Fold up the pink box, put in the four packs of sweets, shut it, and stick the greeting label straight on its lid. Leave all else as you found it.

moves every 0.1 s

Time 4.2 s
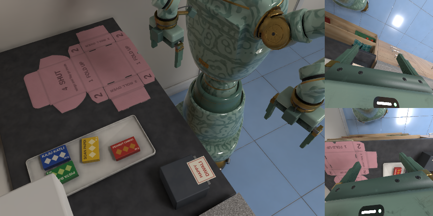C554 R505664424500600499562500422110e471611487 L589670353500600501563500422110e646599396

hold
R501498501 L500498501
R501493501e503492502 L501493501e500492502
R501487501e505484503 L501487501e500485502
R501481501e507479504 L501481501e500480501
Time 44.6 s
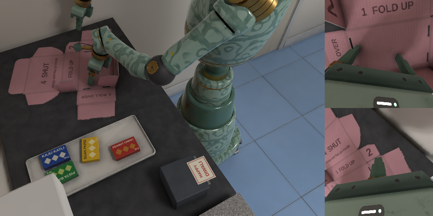C554 R408701508464593496511508599000e488648550 L434718452469595507526501597102e502654398

R467528513509473509500
R473534508506483506500
R484531503503492504500
R494523501501497502500
R499517500
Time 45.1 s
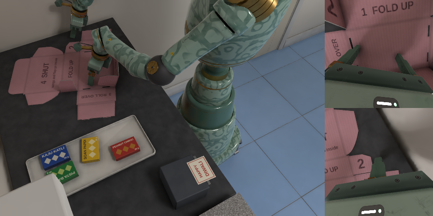C554 R399715511458591495487500599000e485647543 L434718452469595507526501597102e502654398

R499514500
R499509500
hold
hold
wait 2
R499504493
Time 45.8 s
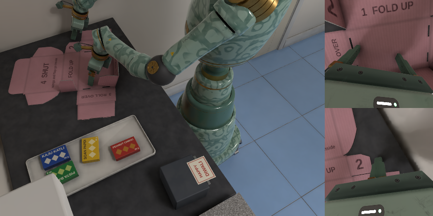C554 R399717512458591495487500599000e486648542 L434718452469595507526501597102e502654398

R500503487
R500503484
R500503487
R499502491
R499500494
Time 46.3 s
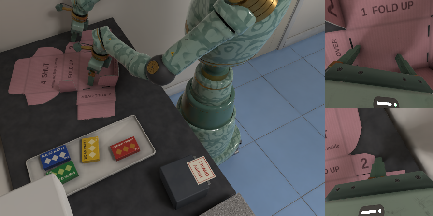C554 R400717508458591496488499599000e485648539 L434718452469595507526501597102e502654398

R499497494
R499492493
R499487492
R499484490
R500484487
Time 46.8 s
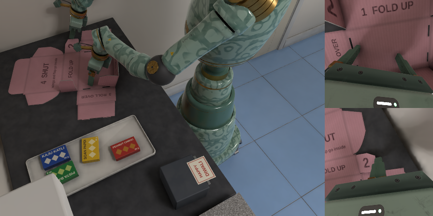C554 R400711506458591496488499599000e485647541 L434718452469595507526501597102e502654398

R500484485
R501486483
R501488481
R501492480
R501495478
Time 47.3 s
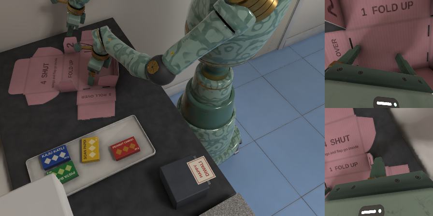C554 R401703500458591496488499599000e484645540 L434718452469595507526501597102e502654398

R502500472
R502501470
R503506470
R502509472
R502514475
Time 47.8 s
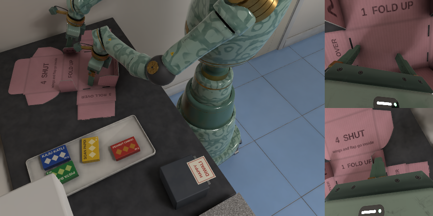C554 R403705483458591495488500599000e483645529 L434718452469595507526501597102e502654398

R502519478
R501523484
R500523489
R499515495
hold
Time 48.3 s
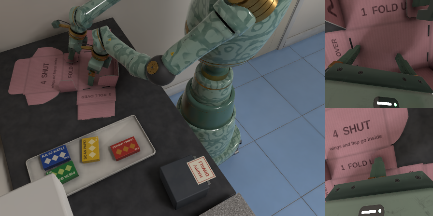C554 R404715476458591495488500599000e484644517 L434718452469595507526501597102e502654398

hold
R498500501500502499500
R498493504495513497500
R498485508490525495500
R497483511488531494500
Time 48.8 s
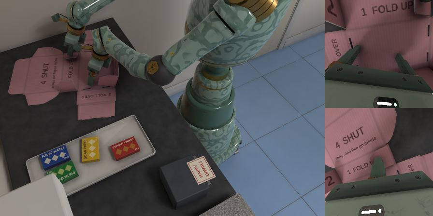C554 R403710479461592496514510599000e483644519 L434718452469595507526501597102e502654398

R496483511488532493500
R496483511489531493500
R497483513489532494500
R497484514490532494500
R497485513491532494500
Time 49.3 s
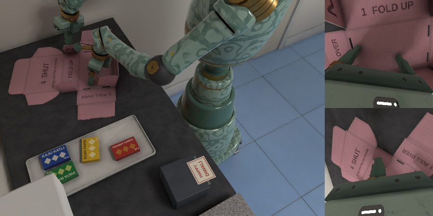C554 R403701485469595496564524573000e482643523 L434718452469595507526501597102e502654398

R498484509491533494500
R501486507492533494540
R506496505492532494540
R510506504493530494540
R506507502496519496540
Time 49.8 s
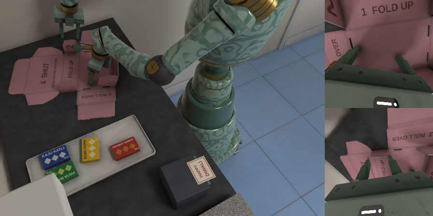C554 R405696489477597497596524518050e482643523 L434718452469595507526501597102e502654398

R501503500499507498540
R499501500500501499526
R498501500
hold
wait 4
R499502500
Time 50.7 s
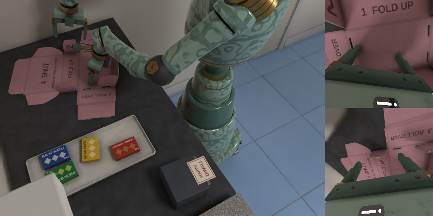C554 R406697489478597497597522512105e482643523 L434718452469595507526501597102e502654398

hold
hold
hold
R498516500 L501514500500500499500
R498529501 L501514500499500499500
R498533501
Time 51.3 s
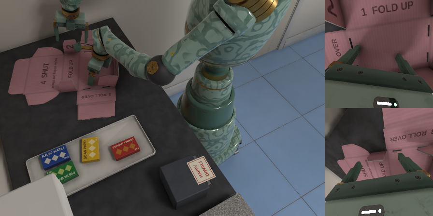C554 R406702489478598497597522512105e483644522 L434718452469595507526502597102e502654398

R499531501
R503520501
R506507501
R505502501
R504501501
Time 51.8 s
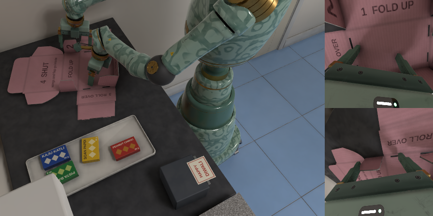C554 R408711489477597497597523512106e484646521 L434718452469595507526502597102e502654398

R505499501500499498500
R507494502501499495500
R511491502501500493500
R514488502501500491500e499499504
R517487503502500488500e496495501
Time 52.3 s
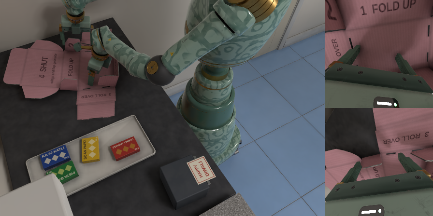C554 R412706490484599497598516512106e485647524 L434718452469595507527501596102e502654398

R520487503502500485500
R522488503502500483500
R523492504502499484500
R523497504502500487500
R522502504502500490500
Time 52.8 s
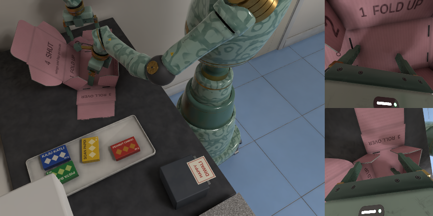C554 R423699491507600500599493512105e484645522 L435718452469595507527502596102e502654398

R519506503501500492500
R515509503500500495500
R510512502500500502500
R505514502499500507500
R502512501499500504500
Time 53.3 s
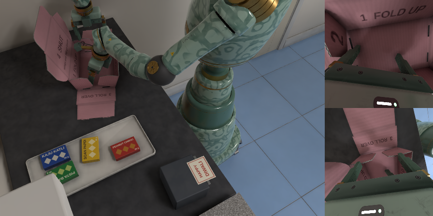C554 R429700492502600500599498512105e490654527 L435718452469595507527502596102e502654398

R500510501500500499476
R500512501500500498500
R499512501500500500469
R498512502
R497509501500500500500
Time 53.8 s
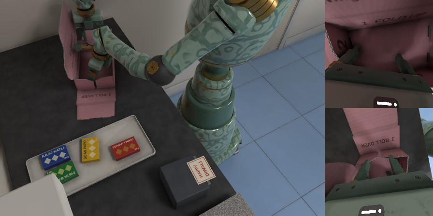C554 R429702492500600499599500513055e491655528 L435718452469595507527502596102e502654398

hold
hold
R499509502
hold
hold
L500499499
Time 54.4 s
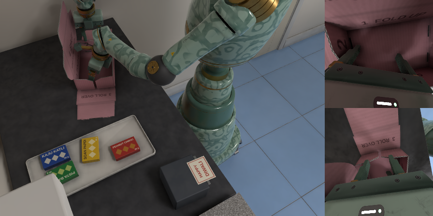C554 R429702492498600499599502513055e491655528 L435718452469595507527502596102e502654398

L501482499499498499500
L499457496499495503500
L500446489500492505460
R500509502 L499457471500490506460
L499474453500490507460
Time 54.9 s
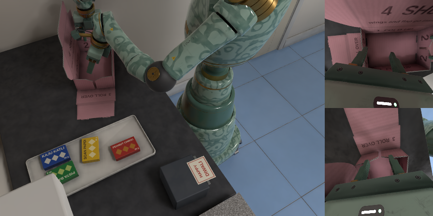C554 R428702492499600499599502513055e491655528 L435699446462593503516504599062e501651388

L499490442501490507460
L499500438501491507460
L498507438500492507474
L496512439500492507500
L494517440501492507500
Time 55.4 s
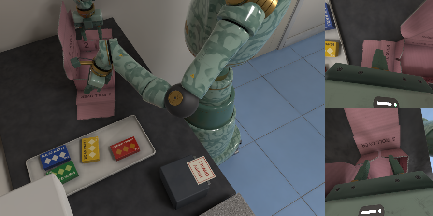C554 R428702492499600499599502513055e491655528 L435700410449586496497502600000e515649365

L493522444502492507500
L490530455501494505500
L489536468501496503500
L492532483500498502500
L497524495
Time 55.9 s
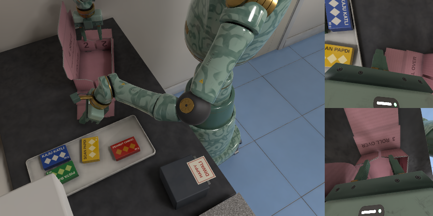C554 R428702492498600499599502513055e491655528 L431715391443582494489500599000e523650360

L499517501
L499513501
L499507501
L499505500
hold
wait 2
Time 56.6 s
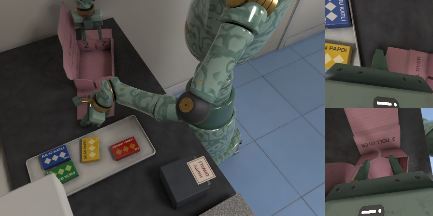C554 R428702492499600499599502513055e491655528 L431719391442581493489500599000e523651362

L498504506
L498502511
L497502515
L497503513
L498502508
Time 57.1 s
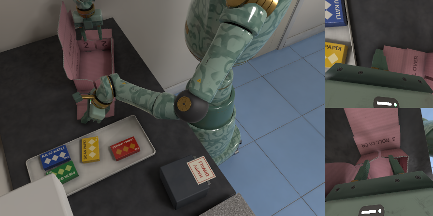C554 R428702492499600499599502513055e491655528 L431719394443582492488502599000e522652364

L498500506
L498497507
L498492506
L498487507
L498484509503500500500
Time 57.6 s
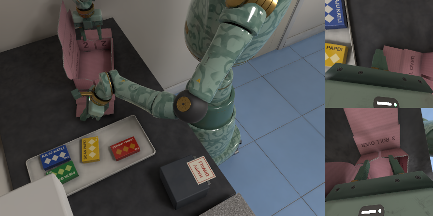C554 R428702492499600500599501512055e491655528 L430715396443582492488501599000e521652363

L498485510512501501500
L498488510522501503500
L498490510528501503500
L498492509528501503540
L498495506518500502540
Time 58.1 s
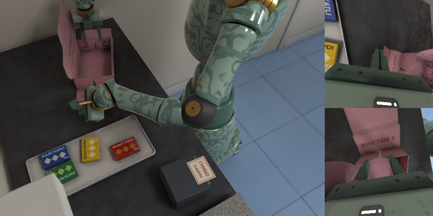C554 R428702492499600500599501512055e491655528 L430709398439576524489462592018e526647356

L499498504507500501540
L499501505502501500519
hold
L499501503500500500500
hold
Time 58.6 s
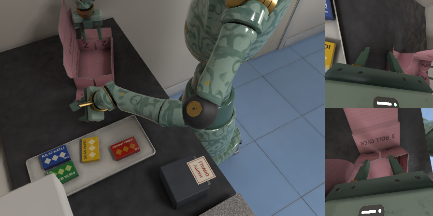C554 R428702492499600499599501512055e491655528 L430709399439575527489459591052e526647355

hold
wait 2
L497503516514501501500e500505504
L495504530528501503500e499508508
L493500532526500503500
L493496532517499502500
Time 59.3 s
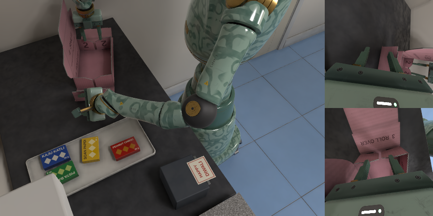C554 R428702492499600499599501512055e491655528 L429710407437564545491437577052e526649358

L494494534511500501500
L495492534506500501500
L496490531501500500500
L497488527497501499497
L497489525494501499500
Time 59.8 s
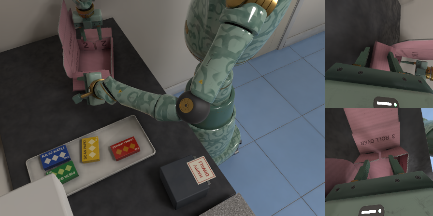C554 R428702492499600499599501512055e491655528 L427704426437556553492427568049e523653364

L496491525491500499500
L496496526485500498500
L496502525478500497494
L497507517471500496500
L498511508466499496494
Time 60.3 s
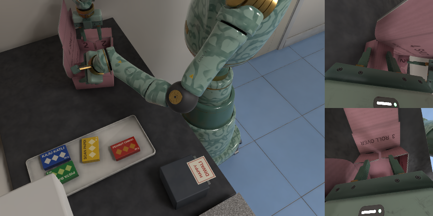C554 R428702492499600499599501512055e491655528 L425703438439573531490455589043e515657376

L499517501469499496500
L499523499474500496500
L499526496478500496500
L500523495482500497500
L500514495489500498500
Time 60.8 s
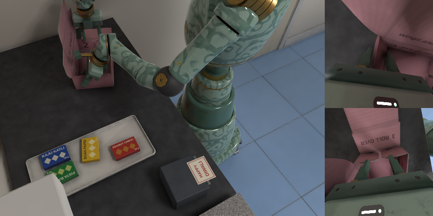C554 R428702492499600499599501512055e491655528 L425713438443582493489501599038e508658391

L500505496496500499462
L500503495501500500500
L500502493505500501500
L499501497507500503500
L499500497507500502500
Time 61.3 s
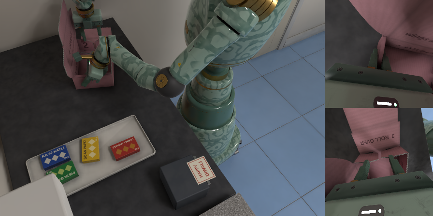C554 R428702492499600499599501512056e491655528 L426713436444583495489499599009e508658389

L499501496505500502500
L499502496
L499502496502500501500
hold
hold
